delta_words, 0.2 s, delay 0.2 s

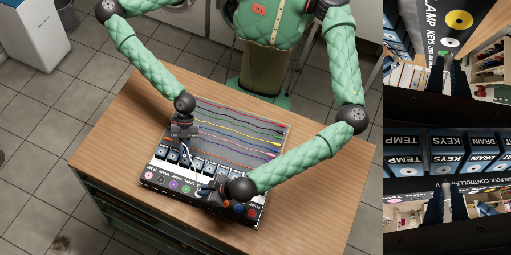R -43 1441 718, -2 71 -71, 100 0 -2, 12. L 23 1428 556, -66 70 26, -37 0 -93, 12. Base. Camera 1541, -1 86 50, 100 1 0

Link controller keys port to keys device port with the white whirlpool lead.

R down 14 tipaway 0 close 12 L left 1 down 14 away 1 close 12 B500500500
